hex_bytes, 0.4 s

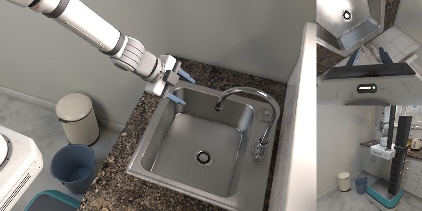R 73 637 589, 69 72 10, 42 -50 76, 60. Camera 1673, -1 77 64, 100 1 0

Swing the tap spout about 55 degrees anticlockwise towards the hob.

73A843B898695C527474E
